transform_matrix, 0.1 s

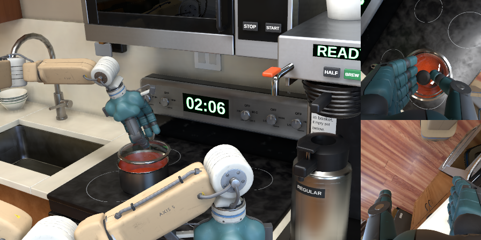R 662 -241 186, 0 0 -100, 0 100 0, 156, tips 0 -96 181, 43 93 184, 14 93 184, -14 93 184, -43 93 184. L 468 553 184, 37 16 -92, 3 -99 -16, 31, tips 0 37 180, 43 -20 184, 14 -20 184, -14 -20 184, -43 -20 184. Camera 583 -993 848, 1 93 -37, 100 -3 -5
right matrix: -1.000 -0.001 -0.003 0.662 -0.001 1.000 -0.003 -0.241 0.003 -0.003 -1.000 0.186; gripper: 0.156; thumb: 0.000 -0.096 0.181; index: 0.043 0.093 0.184; middle: 0.014 0.093 0.184; ring: -0.014 0.093 0.184; little: -0.043 0.093 0.184
left matrix: 0.930 0.027 0.367 0.468 -0.034 -0.987 0.158 0.553 0.367 -0.160 -0.917 0.184; gripper: 0.031; thumb: 0.000 0.037 0.180; index: 0.043 -0.020 0.184; middle: 0.014 -0.020 0.184; ring: -0.014 -0.020 0.184; little: -0.043 -0.020 0.184

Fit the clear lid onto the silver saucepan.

right matrix: -1.000 -0.001 -0.003 0.662 -0.001 1.000 -0.003 -0.241 0.003 -0.003 -1.000 0.185
left matrix: 0.932 0.031 0.362 0.466 -0.027 -0.987 0.156 0.555 0.362 -0.155 -0.919 0.184; gripper: 0.017; thumb: 0.000 0.022 0.176; index: 0.043 -0.014 0.182; middle: 0.014 -0.014 0.182; ring: -0.014 -0.015 0.182; little: -0.043 -0.013 0.182
